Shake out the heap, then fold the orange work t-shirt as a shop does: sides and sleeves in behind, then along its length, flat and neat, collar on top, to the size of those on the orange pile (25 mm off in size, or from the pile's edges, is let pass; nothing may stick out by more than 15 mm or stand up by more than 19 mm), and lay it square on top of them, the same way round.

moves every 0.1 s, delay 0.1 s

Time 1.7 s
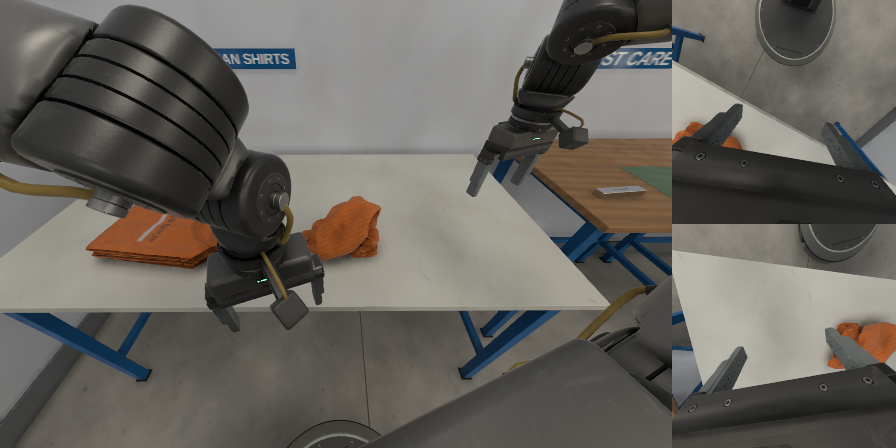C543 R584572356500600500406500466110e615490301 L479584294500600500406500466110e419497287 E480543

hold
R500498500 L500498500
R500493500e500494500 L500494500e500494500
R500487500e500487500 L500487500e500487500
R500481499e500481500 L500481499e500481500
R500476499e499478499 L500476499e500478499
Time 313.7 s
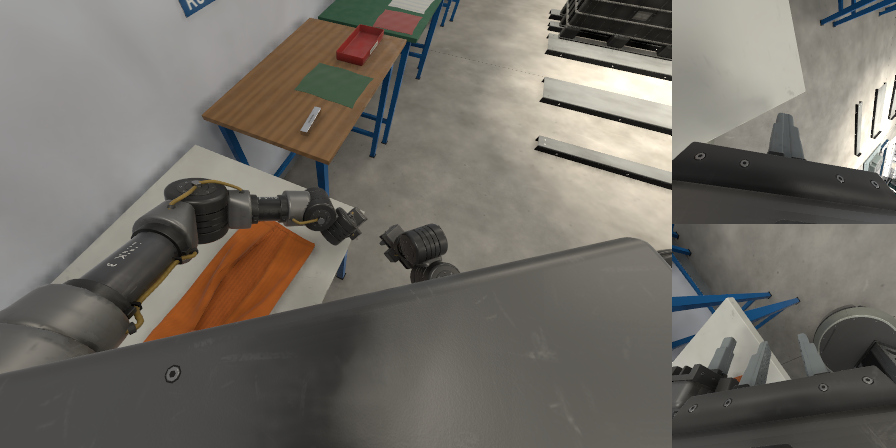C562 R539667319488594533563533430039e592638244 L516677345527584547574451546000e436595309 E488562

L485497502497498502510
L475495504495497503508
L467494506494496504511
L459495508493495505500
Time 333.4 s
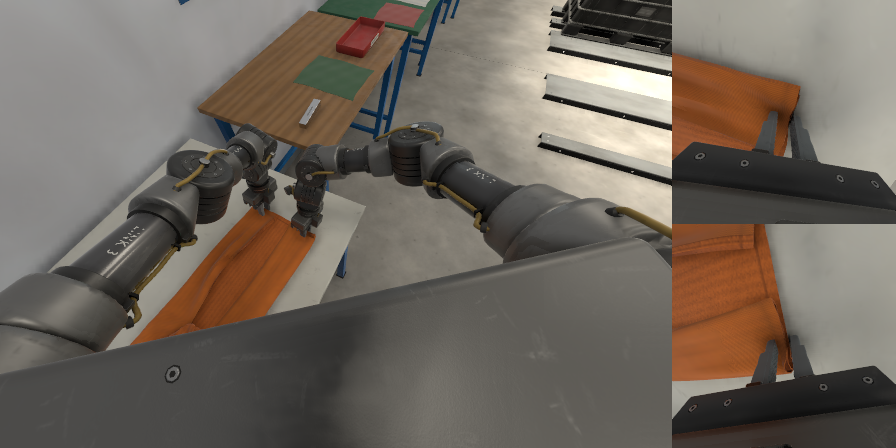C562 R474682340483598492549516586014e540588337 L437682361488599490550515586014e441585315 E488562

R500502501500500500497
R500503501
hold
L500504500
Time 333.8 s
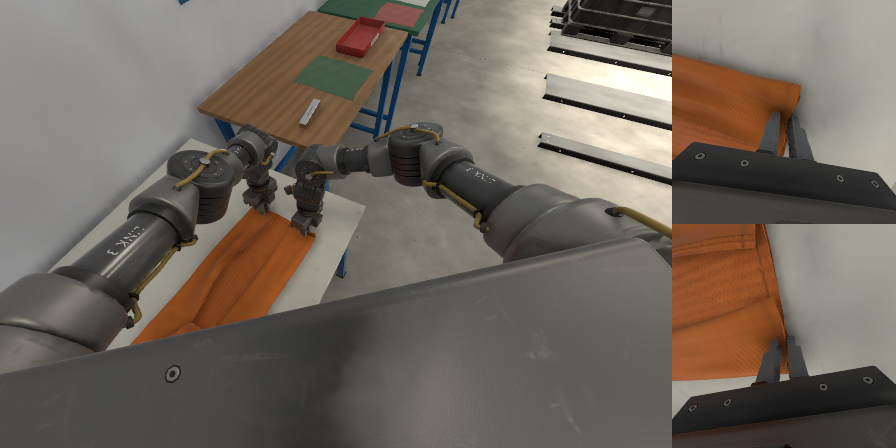C562 R474682340483598491549516586011e540588337 L437682361487599490549515586013e441585315 E488562

R500503501500500500497 L500504500500500500495
R500503501500500500497
R500503501500501500497 L500504499500500500495
L500504500
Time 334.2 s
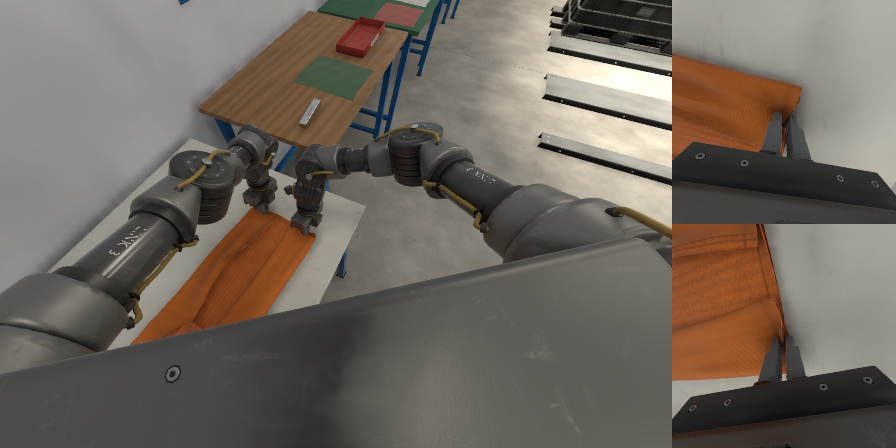C562 R474682340483598491549516586004e540588338 L437682361487599490549515586008e441585315 E488562

hold
hold
hold
R500504501501500499490
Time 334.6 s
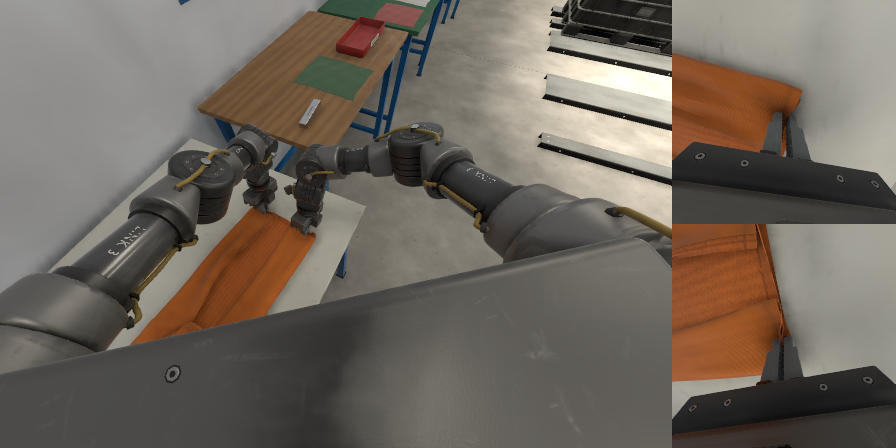C562 R474682340482598491549516585004e540588338 L437682361487599490549515586008e441585315 E488562

hold
hold
R501503502
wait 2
R501504501
R500504501500500500500
hold
R501503501
hold
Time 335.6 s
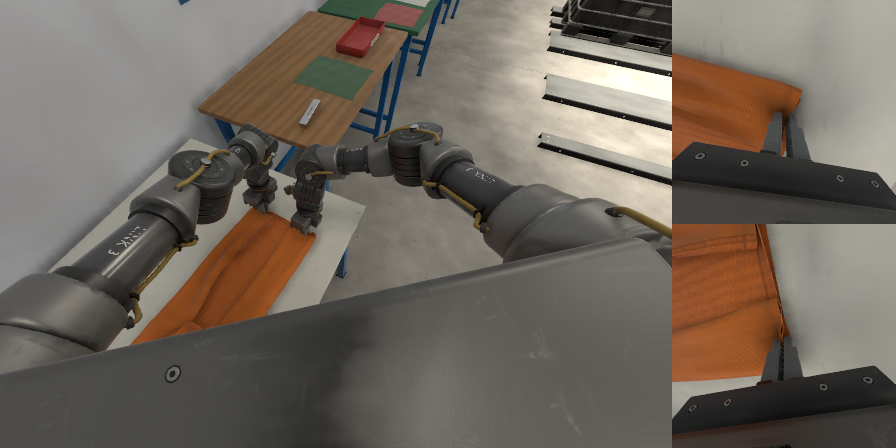C562 R474682340483598492549516586003e540588338 L437682361487599490549515586008e441585315 E488562

hold
R500504501
hold
hold
R501503501
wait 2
R500504501
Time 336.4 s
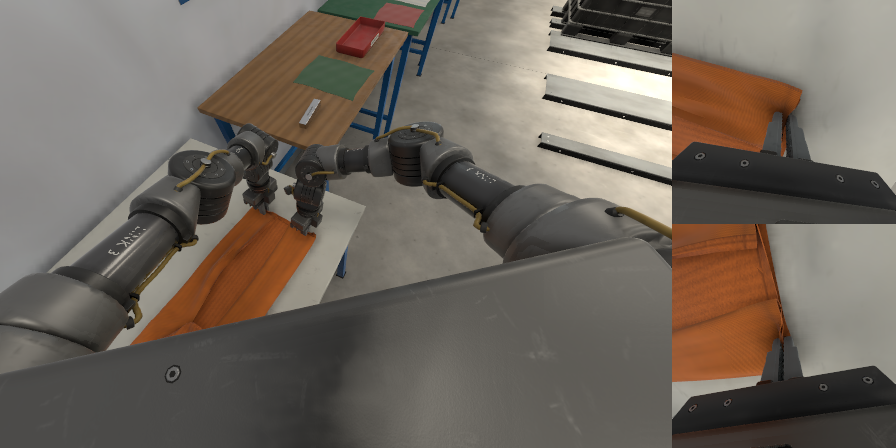C562 R474682340483598492549516585003e540588338 L437682361487599490549515586008e441585315 E488562

hold
hold
R501503501
hold
R500504501
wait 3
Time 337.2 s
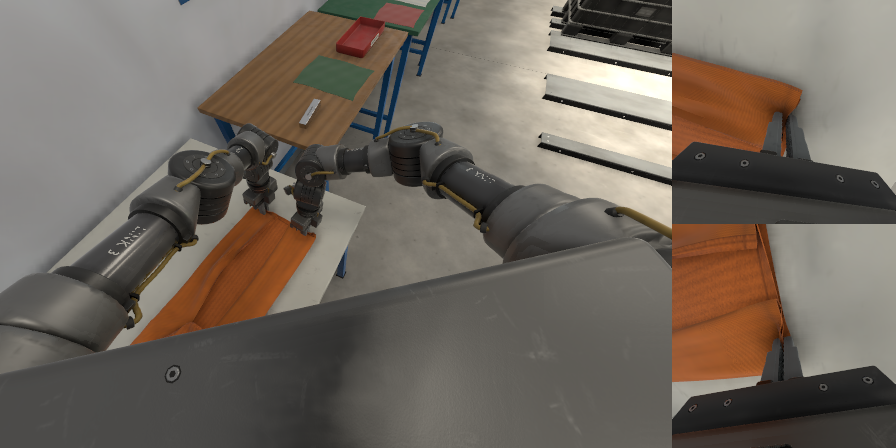C562 R474682340483598492549516586003e540588337 L437682361487599490549515586008e441585315 E488562

R501503501
L500505500
hold
R500504501 L500504500
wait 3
R501503501
hold
hold
R500504501
hold
hold
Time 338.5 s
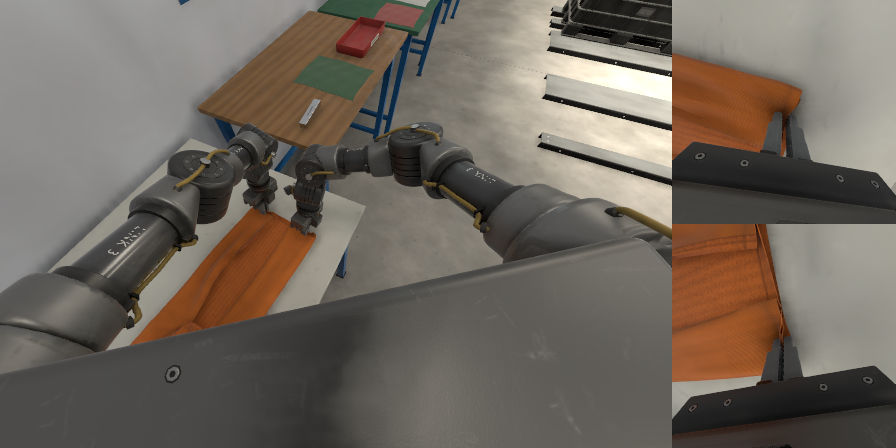C562 R474682340483598492549516586003e540588337 L437682361487599490549515586008e441585315 E488562

R501503501
hold
R500504501
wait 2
R501503501
L500505500
R500504501
L500504500
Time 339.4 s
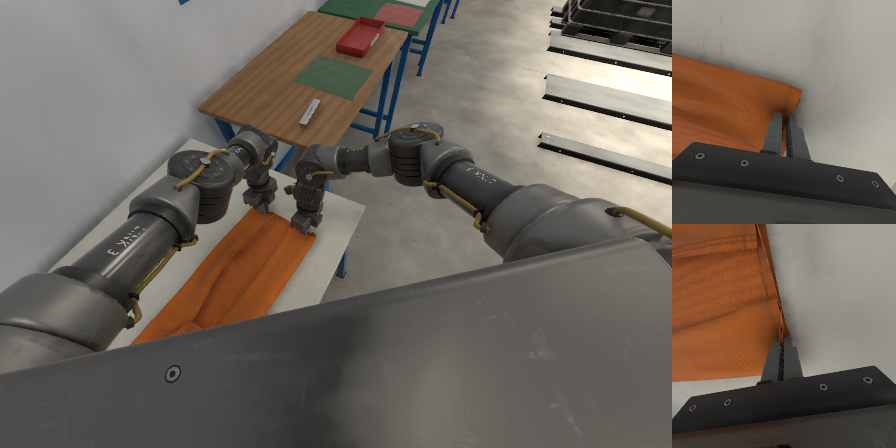C562 R474682340483598492549516586003e540588337 L437682361487599490549515586008e441585315 E488562

hold
hold
R501503501
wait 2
R500501501 L499503499500500499500
